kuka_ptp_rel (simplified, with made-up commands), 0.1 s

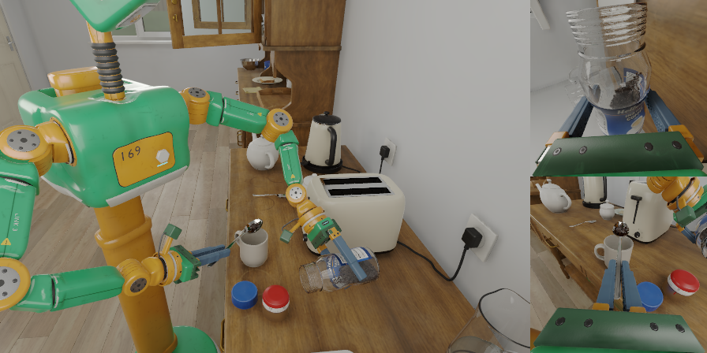R joints 50 38 -109 107 -136 -7 -2, 251 86 884, 6 94 -34, 100 -7 0, 10. L joints 68 52 -111 84 -32 -22 -156, 537 207 890, 84 -24 -48, -42 26 -87, 73. Torso joints 835. Camera 692 -283 1419, -56 67 -49, 77 64 1

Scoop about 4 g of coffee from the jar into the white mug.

R: GRIP(0.2)
L: GRIP(63.7)
